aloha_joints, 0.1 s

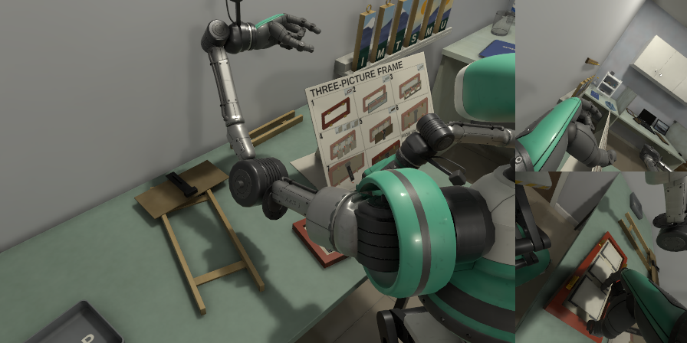R joints 85 23 -75 125 71 -76 -16, 347 89 33, 29 -7 -95, -30 94 -17, 40, tips 15 9 125, 15 85 125, 6 44 74, -10 40 66, -22 39 59. L joints 81 34 -8 67 110 -92 28, 589 213 346, -40 -88 -25, -89 44 -12, 43, tips 15 -7 125, 15 -86 125, 7 -44 74, -10 -40 66, -21 -39 60. Torso joints 141. Base. Camera -318 491 743, 75 -13 -64, -17 -99 0
[1.406, 0.587, -0.134, 1.173, 1.919, -1.606, 0.480, 0.45, 0.015, -0.007, 0.125, 0.015, -0.086, 0.125, 0.007, -0.044, 0.074, -0.010, -0.040, 0.066, -0.021, -0.039, 0.060, 1.482, 0.394, -1.311, 2.179, 1.235, -1.332, -0.281, 0.42, 0.015, 0.009, 0.125, 0.015, 0.085, 0.125, 0.006, 0.044, 0.074, -0.010, 0.040, 0.066, -0.022, 0.039, 0.059, 0.141, 0.000, 0.000, 0.000]

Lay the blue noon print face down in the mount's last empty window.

[1.405, 0.587, -0.134, 1.174, 1.920, -1.606, 0.481, 0.45, 0.015, -0.007, 0.125, 0.015, -0.086, 0.125, 0.007, -0.043, 0.074, -0.010, -0.040, 0.066, -0.021, -0.039, 0.059, 1.515, 0.379, -1.272, 2.180, 1.280, -1.367, -0.267, 0.45, 0.015, 0.007, 0.125, 0.015, 0.087, 0.125, 0.006, 0.043, 0.073, -0.010, 0.040, 0.065, -0.021, 0.039, 0.059, 0.141, 0.000, 0.000, 0.000]
